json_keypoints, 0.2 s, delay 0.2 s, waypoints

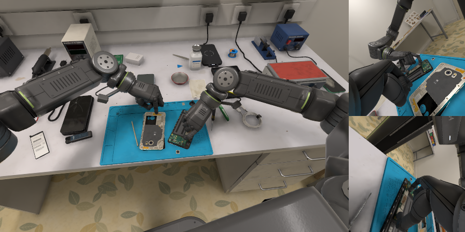R 410 -162 14, 28 28 -92, -71 71 0, 37, tips 12 6 96, 12 73 96, 5 38 53, -9 35 47, -18 35 43. L 479 -67 64, -13 -24 -96, 46 84 -28, 0, tips 17 -37 67, 15 -40 105, 5 -36 62, -8 -34 55, -18 -32 50. Base. Head -17 52. Camera 126 -23 494, 58 -18 -79, -29 -96 0
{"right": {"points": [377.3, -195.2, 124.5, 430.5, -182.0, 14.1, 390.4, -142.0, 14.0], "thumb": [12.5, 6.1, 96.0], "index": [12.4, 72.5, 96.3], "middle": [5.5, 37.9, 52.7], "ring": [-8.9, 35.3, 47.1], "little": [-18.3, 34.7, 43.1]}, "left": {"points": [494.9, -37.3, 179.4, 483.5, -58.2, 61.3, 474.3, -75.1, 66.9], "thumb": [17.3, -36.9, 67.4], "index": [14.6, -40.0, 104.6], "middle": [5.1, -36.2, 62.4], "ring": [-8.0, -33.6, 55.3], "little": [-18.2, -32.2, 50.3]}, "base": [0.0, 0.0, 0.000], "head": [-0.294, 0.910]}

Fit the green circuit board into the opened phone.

{"right": {"points": [376.4, -195.8, 114.5, 424.8, -177.5, 4.2, 395.2, -148.0, 4.0], "thumb": [13.4, 20.4, 94.4], "index": [14.2, 58.0, 93.8], "middle": [5.5, 38.0, 52.7], "ring": [-8.1, 34.6, 47.6], "little": [-17.7, 33.8, 44.0]}, "left": {"points": [494.9, -37.6, 179.4, 483.5, -58.4, 61.3, 474.3, -75.3, 66.9], "thumb": [17.3, -37.0, 67.1], "index": [14.3, -39.4, 104.0], "ring": [-8.0, -33.6, 55.2], "little": [-19.2, -32.4, 52.1]}, "base": [0.1, 0.0, 0.000], "head": [-0.296, 0.909]}
